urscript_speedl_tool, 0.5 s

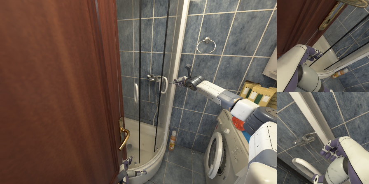R 268 291 779, -65 42 63, 70 0 72, 50, tips 15 14 125, 21 80 125, 4 79 125, -13 80 122, -28 82 109. L -7 621 359, 74 36 57, 66 -20 -73, 96, tips 15 12 123, 21 -106 124, 4 -106 125, -13 -107 122, -28 -104 102. Head -29 26. Camera 1482, 0 44 90, 100 0 0

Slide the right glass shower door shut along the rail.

speedl(in_tool([0.002, 0.002, 0.050, 0.00, 0.00, 0.00]), a=5) # right
rq_move(150) # right
set_thumb([0.000, 0.011, 0.000]) # right
set_index([0.000, -0.010, 0.000]) # right
set_middle([0.000, -0.010, 0.000]) # right
set_ring([0.000, -0.010, 0.000]) # right
set_little([0.000, -0.010, -0.002]) # right
speedl(in_tool([0.000, 0.000, 0.000, 0.00, 0.00, 0.00]), a=5) # left
rq_move(0) # left
set_thumb([0.000, 0.000, 0.000]) # left
set_index([0.000, 0.000, 0.000]) # left
set_middle([0.000, 0.000, 0.000]) # left
set_ring([0.000, 0.000, 0.000]) # left
set_little([0.000, 0.000, 0.000]) # left
set_head([0.00, 0.00])
